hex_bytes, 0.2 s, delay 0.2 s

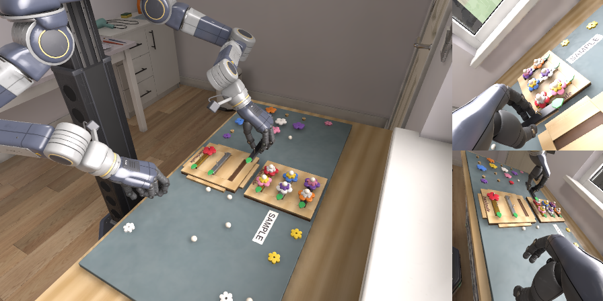R -219 524 532, -3 99 12, 96 0 26, 50, tips 15 14 124, 24 79 125, 6 79 125, -10 40 66, -22 39 59. L 80 519 713, 5 100 5, -86 1 50, 12, tips 15 -33 124, 23 -60 126, 6 -60 125, -10 -43 56, -22 -42 50. Base. Camera 614, -2 60 80, 100 3 0

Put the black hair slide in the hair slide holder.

78F6E68008228407207CF8008008008008008008008008008008008008008008008CE88A8887F67E8804FFF800800800800800800800800800800800800800800800800800800
